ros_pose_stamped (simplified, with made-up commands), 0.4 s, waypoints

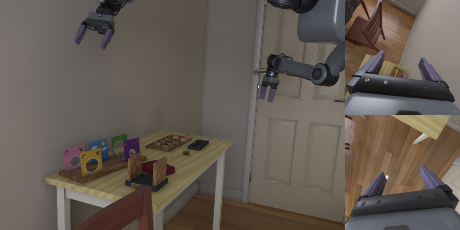R 595 -244 1107, 5 14 -99, 95 -31 0, 94. L 462 759 1361, -40 49 -78, 66 74 13, 94. Base. Camera -775 1067 1338, 87 -46 -19, -46 -89 4
right_pose: {position: {x: 0.5950, y: -0.2444, z: 1.1071}, orientation: {x: -0.806, y: -0.588, z: -0.060, w: 0.043}}
right_gripper: {position: 0.0940}
left_pose: {position: {x: 0.4619, y: 0.7586, z: 1.3614}, orientation: {x: -0.317, y: -0.888, z: -0.173, w: 0.284}}
left_gripper: {position: 0.0940}
base: {forward: 0.0000, left: 0.0000, turn_left: 0.000}

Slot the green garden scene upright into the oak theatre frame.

right_pose: {position: {x: 0.5946, y: -0.2433, z: 1.1066}, orientation: {x: -0.805, y: -0.588, z: -0.059, w: 0.043}}
left_pose: {position: {x: 0.4609, y: 0.7596, z: 1.3615}, orientation: {x: -0.317, y: -0.888, z: -0.173, w: 0.284}}
base: {forward: 0.0042, left: -0.0028, turn_left: -0.056}
